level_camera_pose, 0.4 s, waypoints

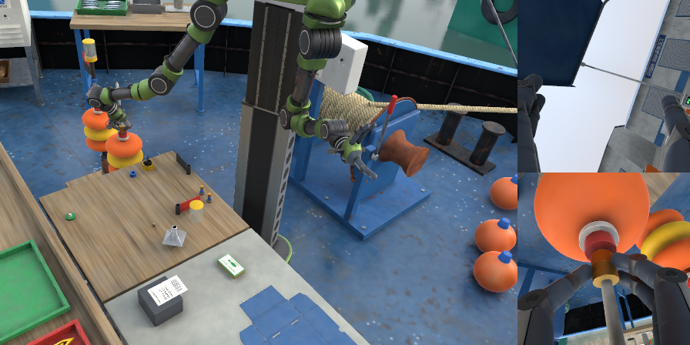R -553 1274 1852, 1 90 43, -97 -10 23, 20, tips 0 -20 144, 12 16 145, -12 19 146. L 409 747 1068, 25 -59 -77, 18 81 -56, 126, tips 0 75 145, 12 -74 147, -12 -74 147. Base. Camera 2178, 6 63 78, 100 -10 0
R362819713501590543403490523020t500500500i500500500m500500500 L602687517525441423518581444126t500500500i500500500m500500500 B500500500

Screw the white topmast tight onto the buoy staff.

R362818713505590542405491530025t500498500i500503500m500502500 L602687517525442422517582445126
